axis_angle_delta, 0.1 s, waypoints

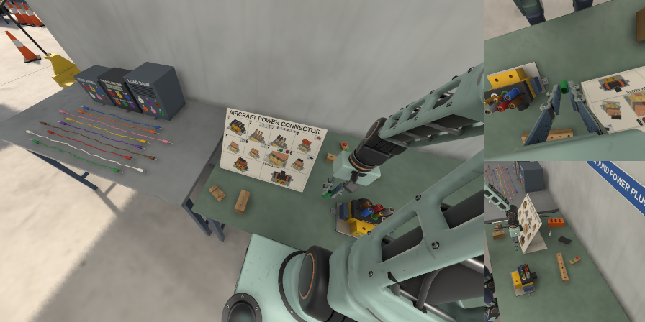R 335 -56 163, 0 1 -100, 0 100 1, 19. Base. Camera -11 159 699, 55 20 -81, 33 -94 0

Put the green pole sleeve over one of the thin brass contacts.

position: -0.4 -11.7 2.5; rotation: -0.98 0.18 -0.05 1.3; gripper: 1.4
base: 0.0 0.0 0.0
